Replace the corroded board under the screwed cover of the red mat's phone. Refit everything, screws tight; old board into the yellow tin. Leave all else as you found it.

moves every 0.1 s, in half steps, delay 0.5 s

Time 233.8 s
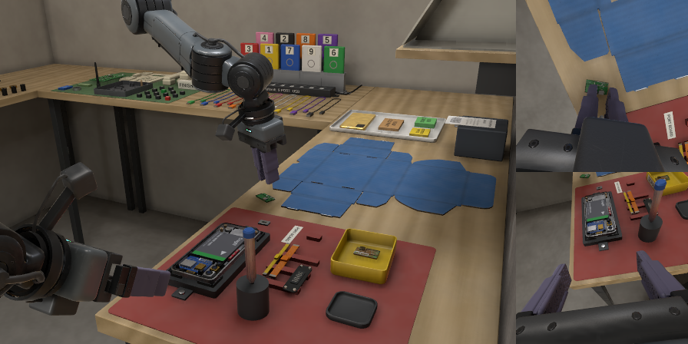C521 R457580376536557574590501456090e373504347 L501594479514598510558500418015e436514534

L499536493
L497536497499498501500
L500526500
L500516500
L500508500
hold
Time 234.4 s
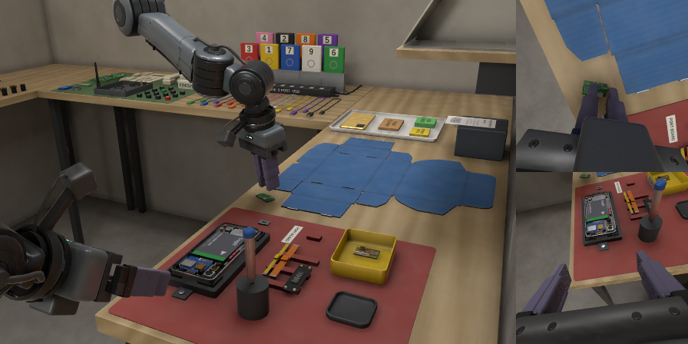C521 R457580376536557574590501456090e373504347 L501599478513599508558499419015e433515530

hold
L501502501500500500485
hold
hold
hold
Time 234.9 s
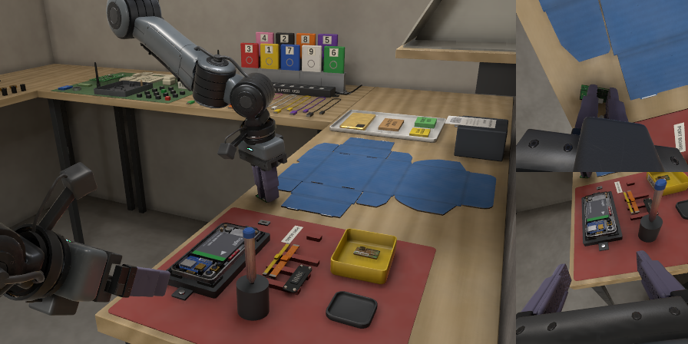C521 R457580376536557574590501456090e373504347 L501604478512599508559499419015e431516526

hold
L501502499500500497500
hold
hold
L501484499
L501466496500504500500
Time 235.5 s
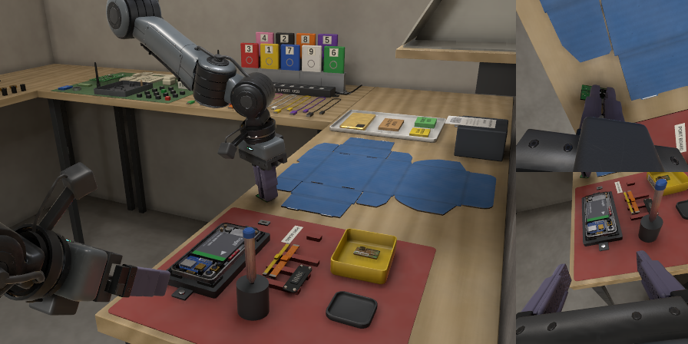C521 R457580376536557574590501456090e373504347 L501603478512599508559500419008e431516526

R500500500 L496460487500522500500
L492464475500542500500
L489476466501560501500
L489490460501572501500
L489496458499576501500
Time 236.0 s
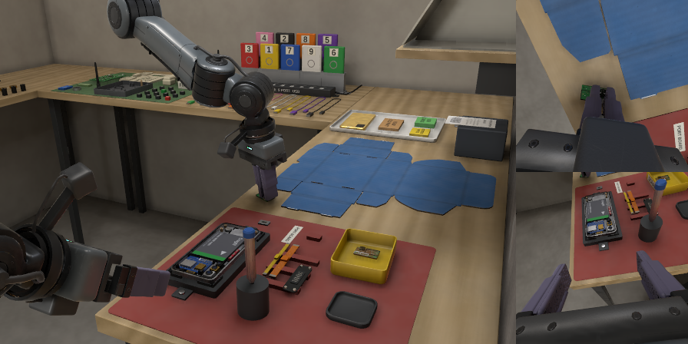C521 R457580376536557574590501456090e373504347 L501603478513599508559499419008e431515527

L486500455499578501500
L486500455499578501500
L487500456500576500500
L484500456500576500500
L483500458501576501500
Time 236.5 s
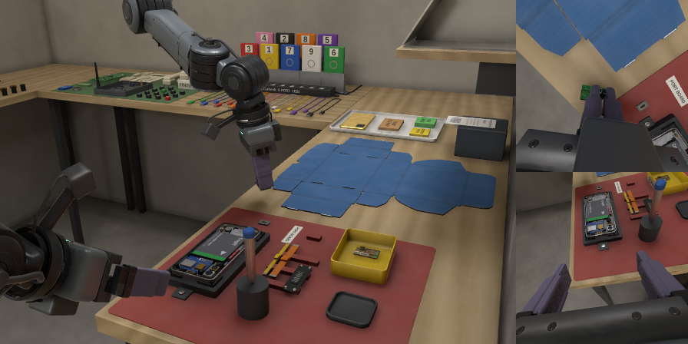C521 R457580376536557574590501456090e373504347 L499594471515599503518500402008e437514536

L482500456500578503500
L484500456499578501500
L483500458500576500500
L484500459500576500500
L483500458500578500500
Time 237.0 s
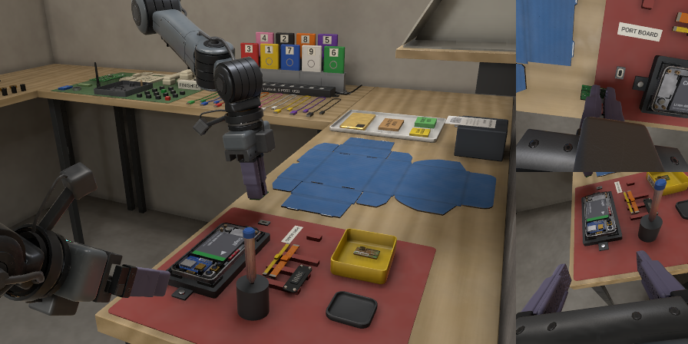C521 R457580376536557574590501456090e373504347 L496594459513599493453500412008e442514536

L483500458501576501500
L484500462501572501500
L486500466500564500500
L489500475500548500500
L494500483500532500500
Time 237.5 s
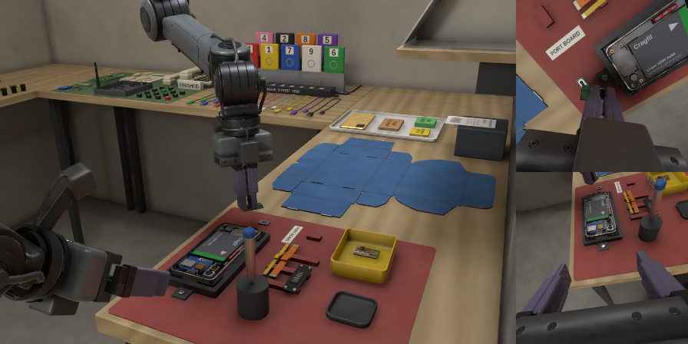C521 R457580376536557574590501455090e373504347 L491594446504599486403500475008e447518530

L497500492500516500500
L499500499
hold
hold
hold
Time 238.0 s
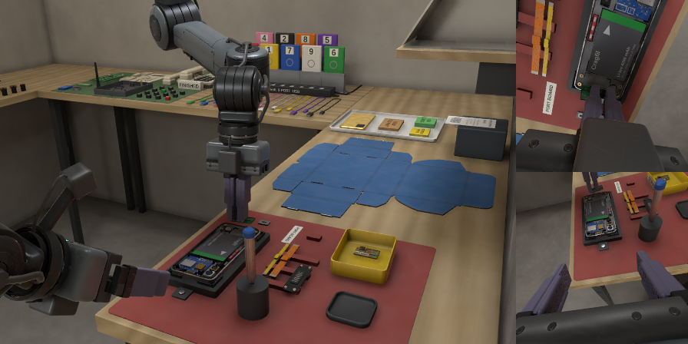C521 R457580376536557574590501455090e373504347 L486594437495599487407500538008e454521520

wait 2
L500510500508500497500
L500520500517502494500
L503520500516502496500
L501516501511502497500
L499512501
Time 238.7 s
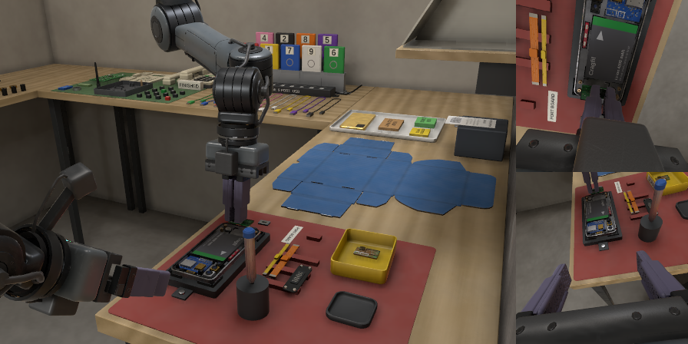C521 R457580376536557574590501456090e373504347 L486594435494599488410500544008e455521518

L500506500
L500504500
L499506501
L497510503
L494516503
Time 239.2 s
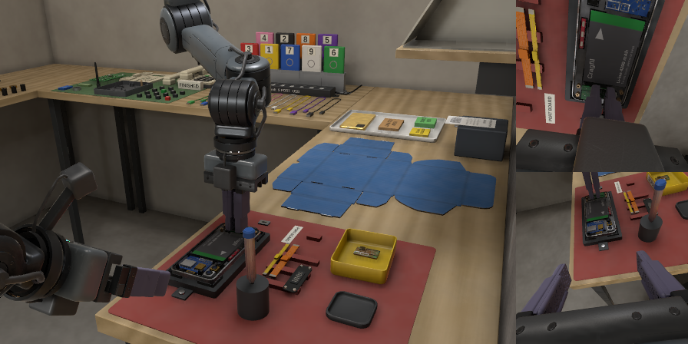C521 R457580376536557574590501456090e373504347 L486599435497600499411498545008e460522515

L493520504
L490524504
L492524506501500501500
hold
L493518504
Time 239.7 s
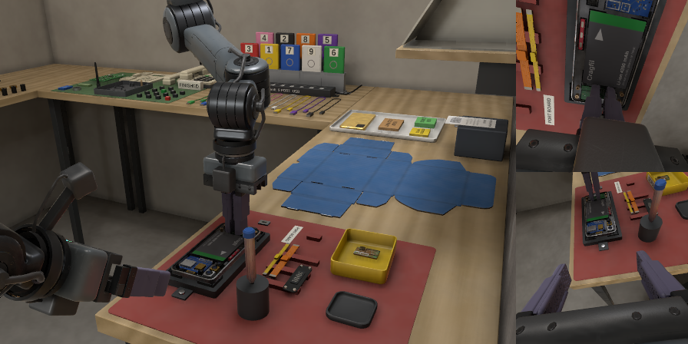C521 R457580376536557574590501456090e373504347 L486599435498600499411499545008e461521516

L496512504
L500506503
L500502503
L501500501
hold
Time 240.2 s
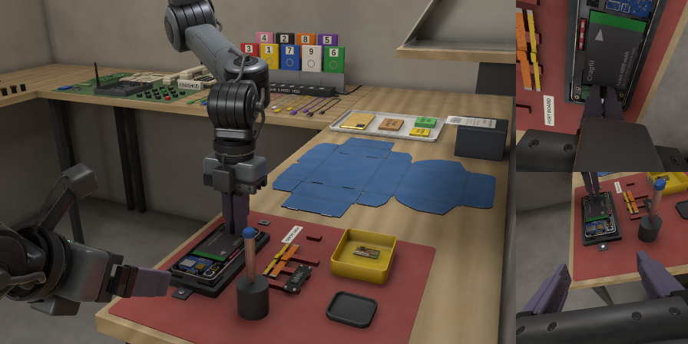C521 R457581376536557574590500456090e373504347 L486600435498600497411500545008e462521516

hold
L501500501500500500510
L501500501500500500506
hold
hold
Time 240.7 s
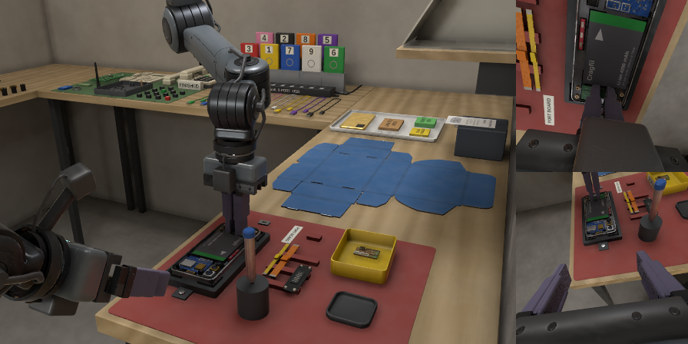C521 R457580376536557574590501456090e373504347 L486599435498600499411498545008e461522515

L500498500
L500494500497500500500
L501492496489500506500
L503494489475498511500
L501494484466498514500
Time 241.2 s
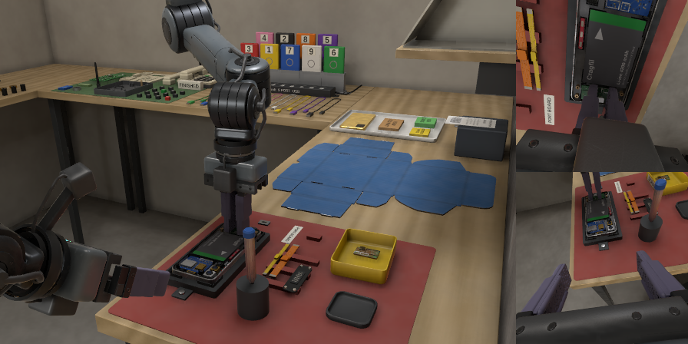C521 R457580376536557574590501456090e373504347 L486599436498600499411498545014e461522515

L503496486465500516500
L503498489473498513500
L501504493486498506500
L500506497494500503500
L499506501
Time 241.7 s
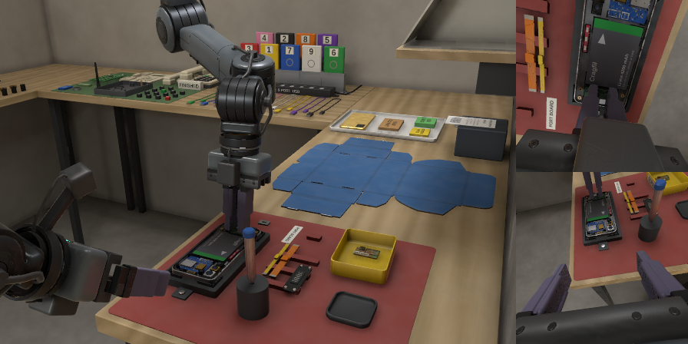C521 R457580376536557574590501456090e373504347 L487598434493599489411499545014e458521517

L499506501
L496510501
L494514503
L493520504
L493522504
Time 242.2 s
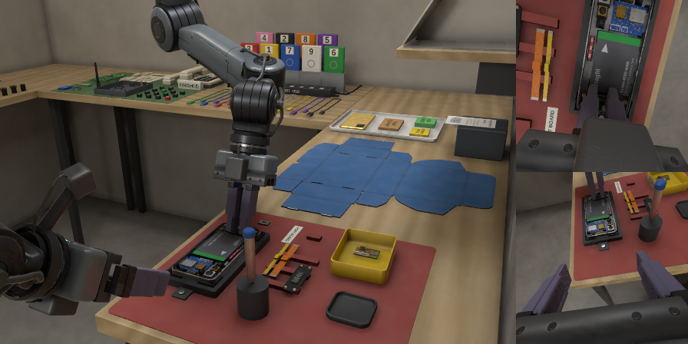C521 R457580376536557574590501456090e373504347 L487598432485594469410500544014e455521519

hold
L493516504
L494508503
L497502503
L500494500
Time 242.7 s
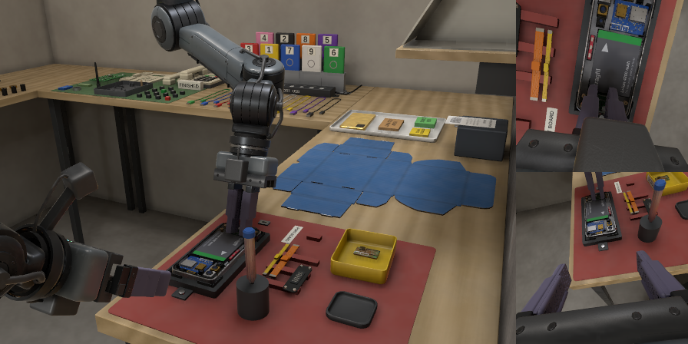C521 R457580376536557574590501456090e373504347 L487599432485594468410501544014e455521519

L501492499
hold
L500498500
hold
hold
L503488503500500500512
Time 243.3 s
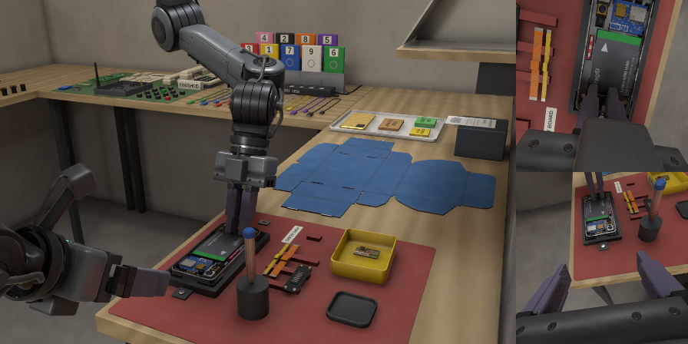C521 R457580376536557574590501456090e373504347 L487598432485594469410500544014e455521519

L506476508
L517480528493500504500
L530490547484500507500
L537494557483500508500
L533496552483502508500
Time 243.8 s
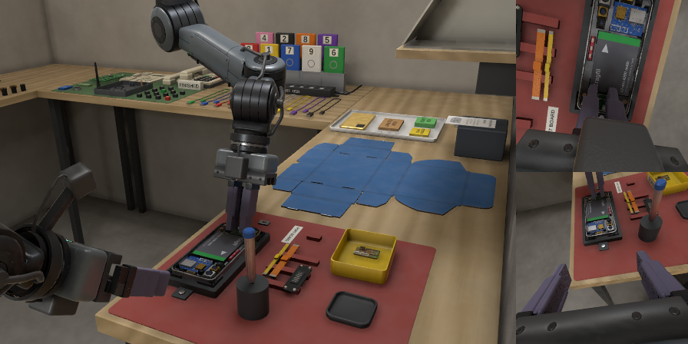C521 R457580376536557574590501456090e373504347 L487597432485594469410500544014e455521519

L524498538487502507500e510494518
L514498525493500504500
L506500511
hold
hold
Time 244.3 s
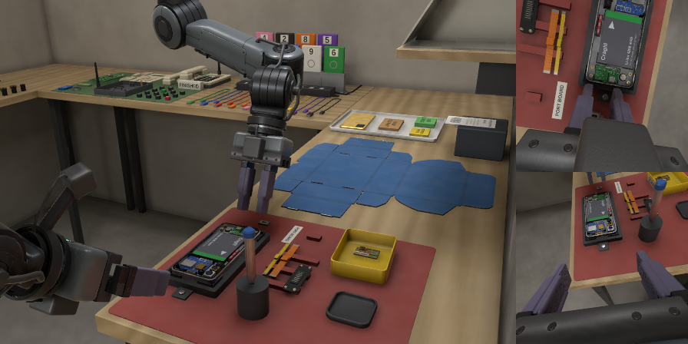C521 R457580376536557574590501456090e373504347 L494593442480589459410500544026e456520524

hold
hold
hold
hold
L500514500
L500530500
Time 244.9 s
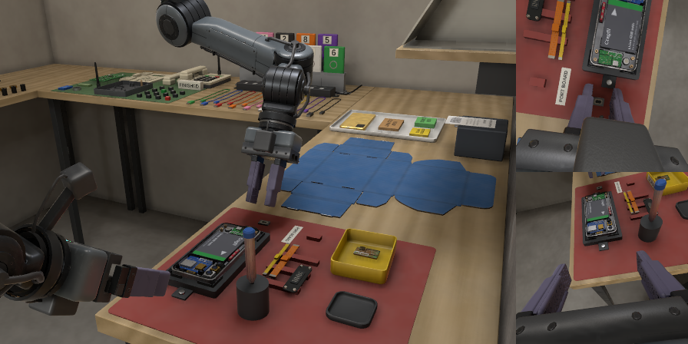C521 R457580376536557574590501456090e373504347 L497593447478587455410500544026e457519527

L500536500
L500534500500498500500
L501526501
L500518500
hold
L500502500
hold
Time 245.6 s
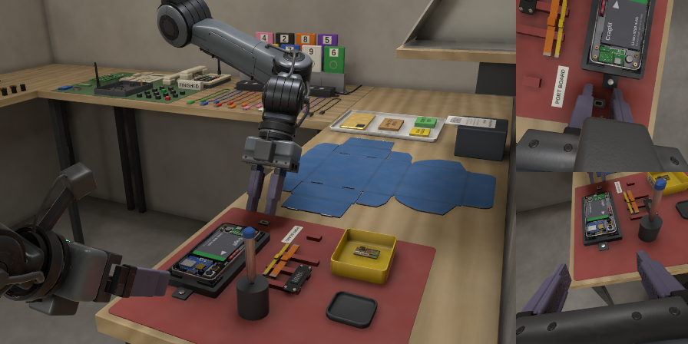C521 R457580376536557574590501456090e373504347 L496598447478587455410500544026e458519526

hold
L500500500500500500494
hold
hold
L500500500500500500494
hold
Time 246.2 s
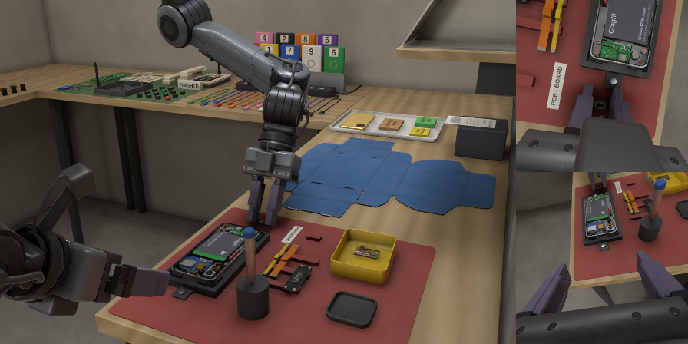C521 R457580376536557574590501456090e373504347 L497602447478587455410500544026e458519525

L500500500500500500494
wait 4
L500484500
L499468496
L490460479
L480460460
L473472442e486508469
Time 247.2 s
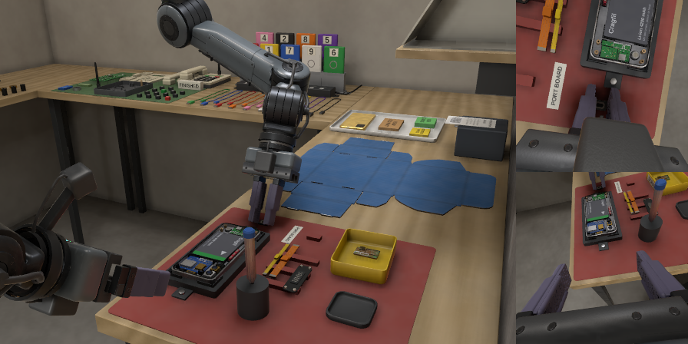C521 R457580376536557574590501456090e373504347 L497603447478587455410500544019e458519525

L470490436e484510462
L476498448
L484500467
L494500486
L499500496
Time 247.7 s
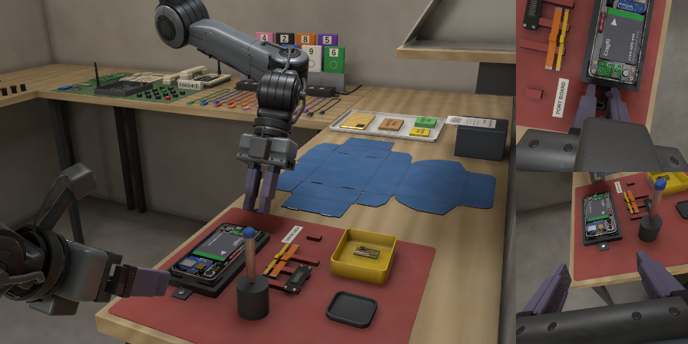C521 R457580376536557574590501456090e373504347 L494594441478587455410500544019e456520525

hold
hold
hold
hold
hold
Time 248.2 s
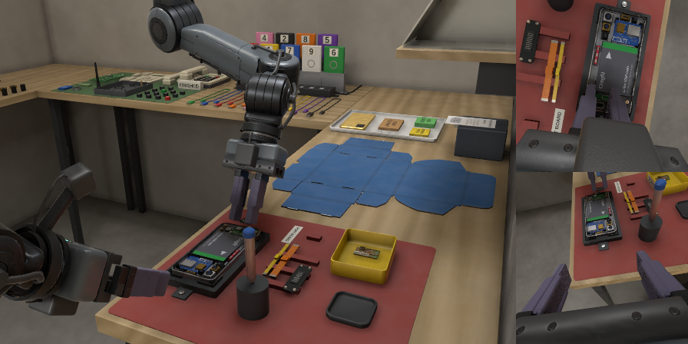C521 R457580376536557574590501456090e373504347 L489593431478587455410500544019e454521518

L500512503
L499524504501502499500
L497522503
L500516500
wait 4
L500500500500500500510
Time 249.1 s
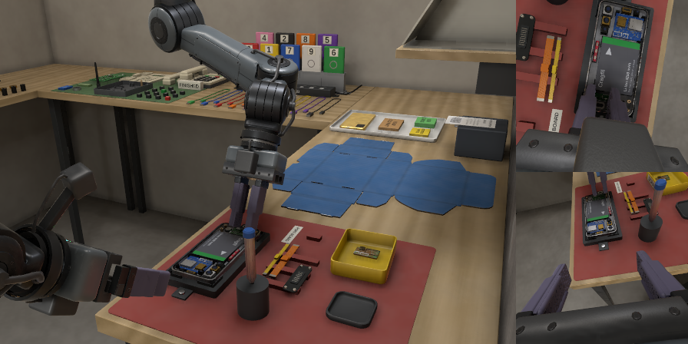C521 R457580376536557574590501456090e373504347 L489597432478587456410500545019e454521518

L500500500500500500503
hold
L497494503
L500490503
L489494508
L482498510
L486502508
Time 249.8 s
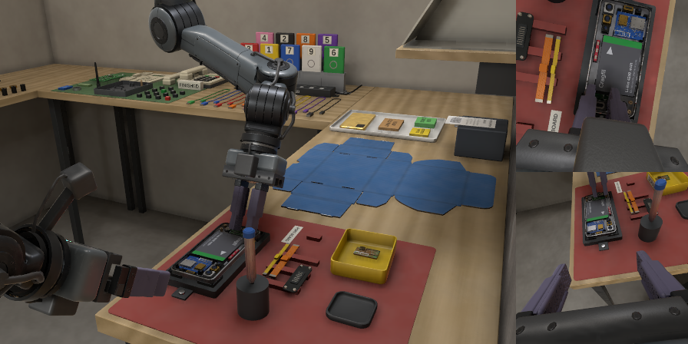C521 R457580376536557574590501456090e373504347 L489598431478587456410500544022e455521518

L494504503
L500506500
L499508501
L497510503
L496514504
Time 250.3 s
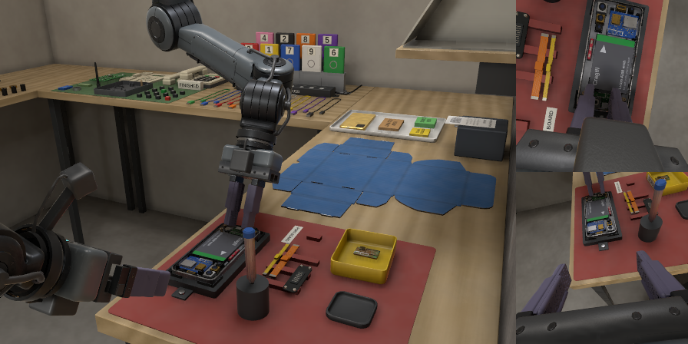C521 R457580376536557574590501456090e373504347 L486596433478587456410500544022e453521520

L496514504
hold
L497502503
L499494501
L501494501
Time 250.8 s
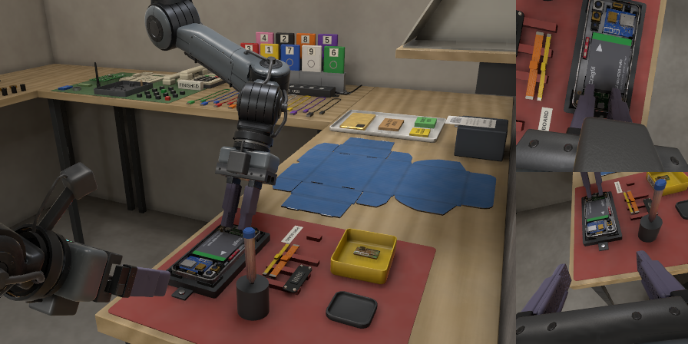C521 R457580376536557574590501456090e373504347 L486597434478587455410501545022e452520521

L503496500
L501498499
hold
hold
hold
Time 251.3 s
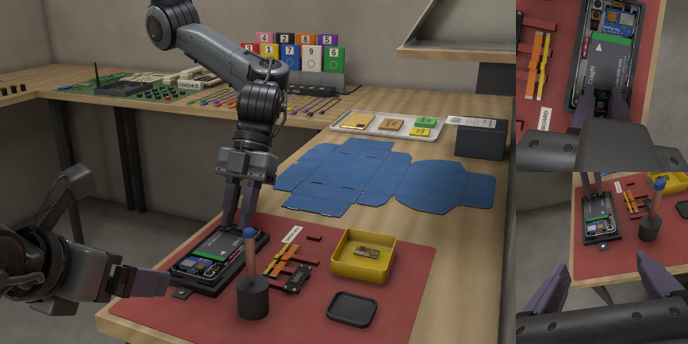C521 R457580376536557574590501456090e373504347 L485597434478587455410500545022e452521521

L503488497503494500496e489500492
L508478492506484503500
L517484483513464504500
L527494476521442507500
L530498470525430508500
L533496470525426508500
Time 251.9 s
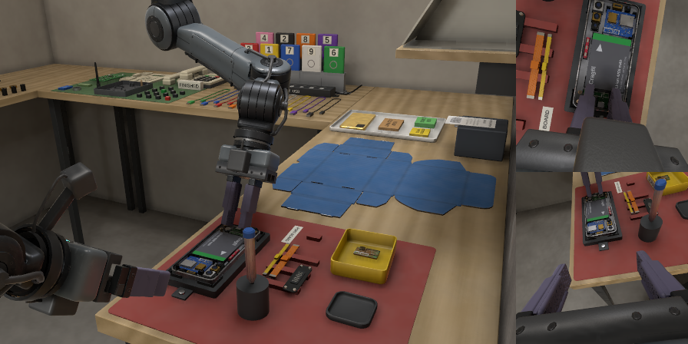C521 R457580376536557574590501456090e373504347 L486597434478587456410500544022e452521521

L534496472527426507500
L534498472527426507500
L533498473527426507500
L531498475527426507500
L530498476524430507500
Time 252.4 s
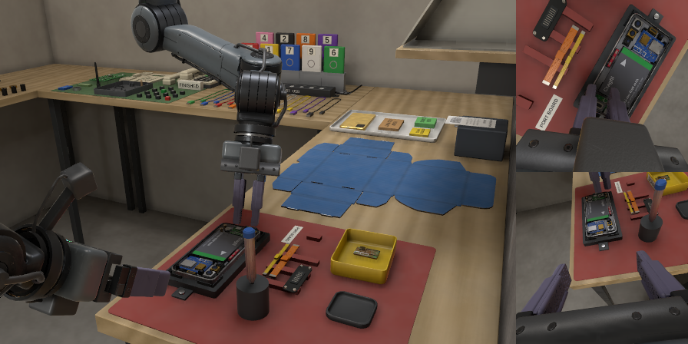C521 R457580376536557574590501456090e373504347 L490593429488591461401492511018e445521514

L525496477521436507500
L518498482517452506500
L511498489511470503500
L504498496507484501500
hold
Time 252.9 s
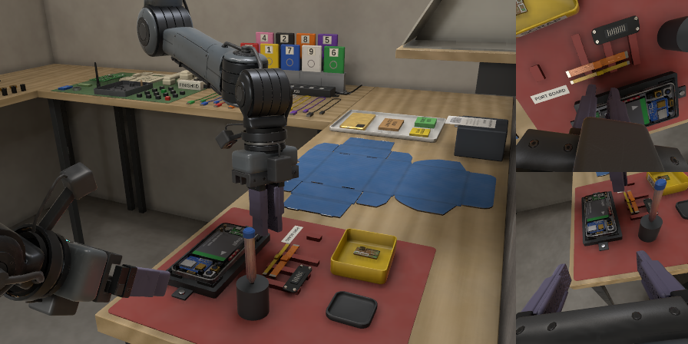C521 R457580376536557574590501455090e373504347 L499593422501599483420491441018e452522504

hold
L500502500
hold
hold
hold
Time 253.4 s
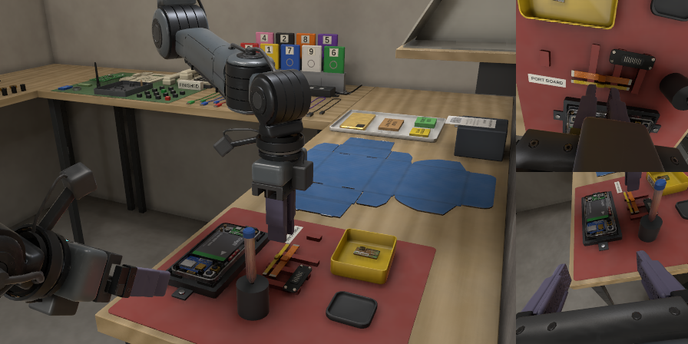C521 R457580376536557574590501455090e373504347 L505592417500600500455500411018e460522494

L501514501
L501530501500498500500
L500538500
L500538500500498500500
L500528500
L500516500
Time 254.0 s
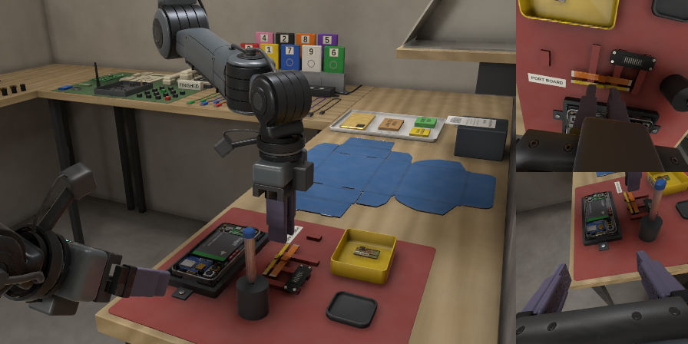C521 R457580376536557574590501456090e373504347 L505592417500600500456500410018e460522494

L500508500
hold
hold
L500500500499500499482
hold
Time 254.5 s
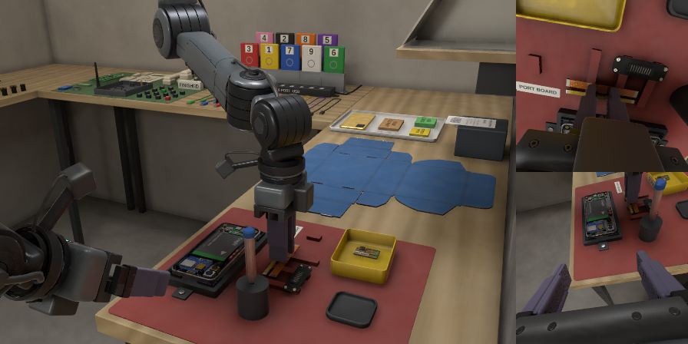C521 R457580376536557574590501456090e373504347 L505601417500600500457500410018e461522492

hold
hold
hold
hold
hold
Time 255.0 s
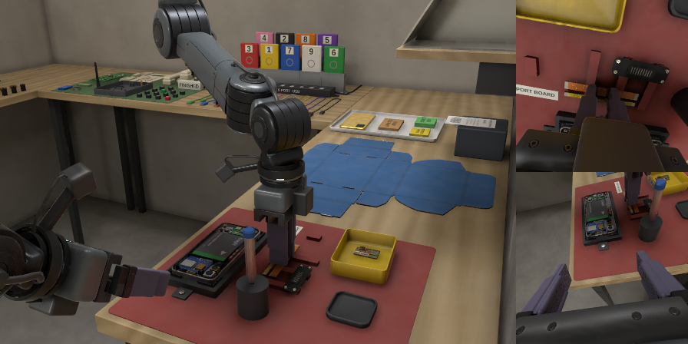C521 R457580376536557574590501456090e373504347 L505602417501600500457500410018e461522492

hold
L499482501
L492464503
L462462510
L428470518501502501500
L411486524
L414496524501502501500
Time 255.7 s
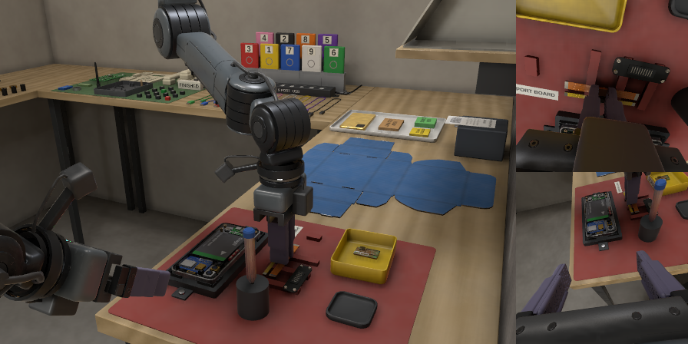C521 R457580376536557574590501456090e373504347 L505602417501600500457500410011e461522492

L434498518
L455500511500502500500
L480500506
hold
hold
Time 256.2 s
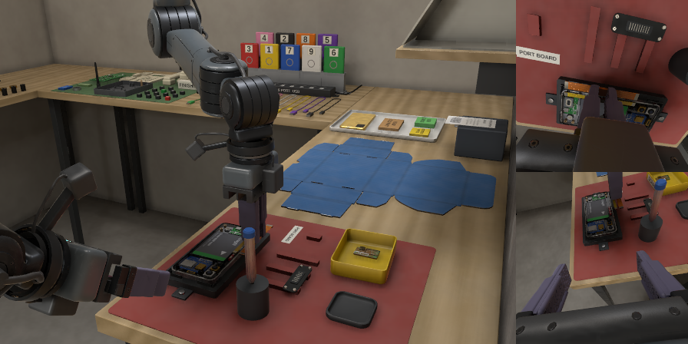C521 R457580376536557574590501456090e373504347 L491594420500600500456500410011e455523502

hold
hold
hold
hold
L500514497
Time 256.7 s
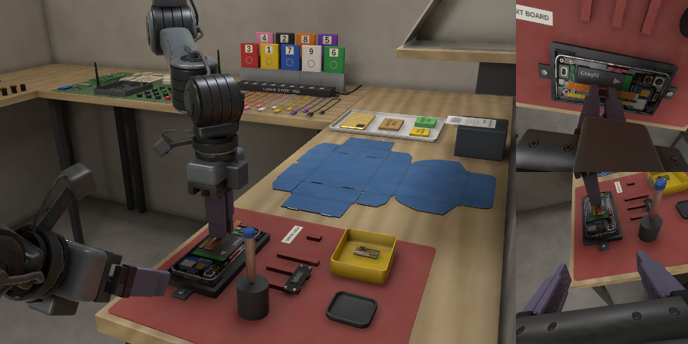C521 R457580376536557574590501456090e373504347 L481594423500600500455500411011e453522508

L499526496
L499522499
L500514500
L500508500
L499506499
L499508501
L497512503
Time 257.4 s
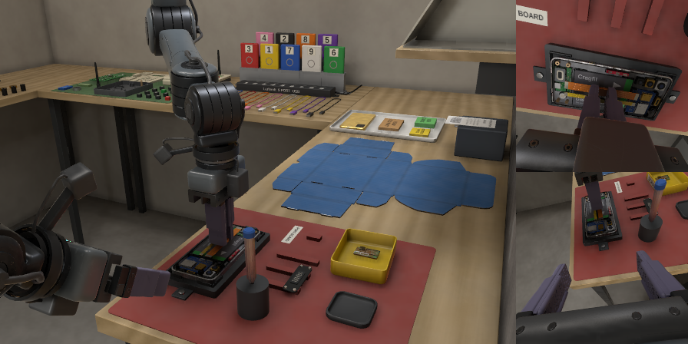C521 R457580376536557574590501456090e373504347 L481597423500600501455501411011e453522507

L496518504
L494522506
L494522506
L494520506
L496516504
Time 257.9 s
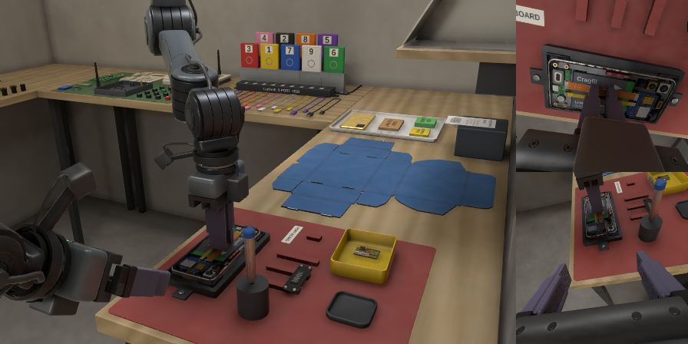C521 R457580376536557574590501456090e373504347 L481599423500600500455500411011e453522506

L497510503
L499504501
L500500500
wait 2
L500498500500500500510
L500498500500500500507
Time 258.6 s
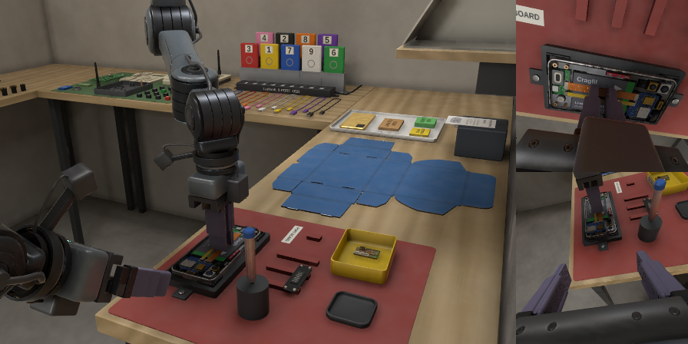C521 R457580376536557574590501456090e373504347 L481599423500600500455500411011e453522506

hold
L501500499
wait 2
L500498500
L503484497500502500500
L508472494500510500500
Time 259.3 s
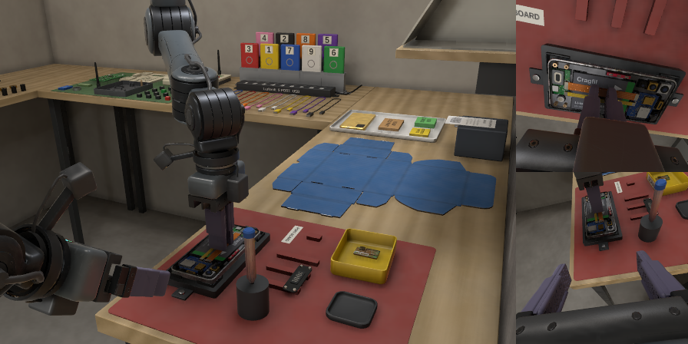C521 R457580376536557574590501456090e373504347 L481599423500600500455500411014e453522506

L523476486501534501500
L538488476500558500500
L547494467500572500500
L550496467500578500500
L551496466500578500500
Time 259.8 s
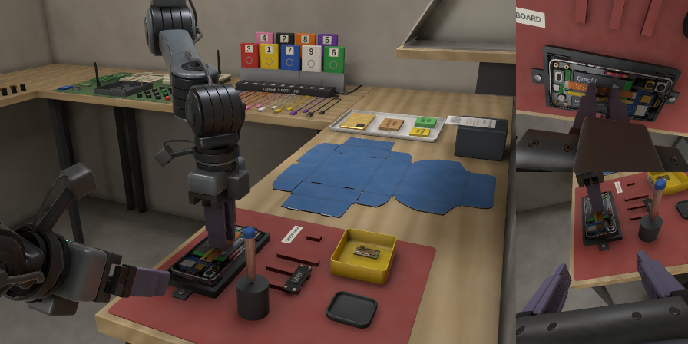C521 R457580376536557574590501456090e373504347 L481597422500600500454500411018e453522506

L551498466500578500500
L550498465499578501500
L551496466499576501500
L548496469500572500500
L544498470500566500500
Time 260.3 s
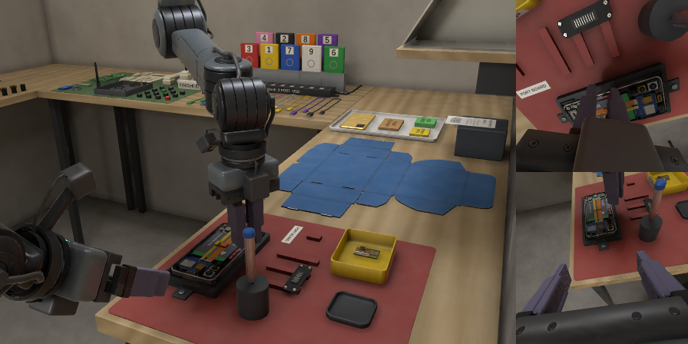C521 R457580376536557574590501455090e373504347 L492594415500600500411500454018e459522499

L533498479500550500500
L521498487500532500500
L508500494500514500500
L503500497500504500500
hold
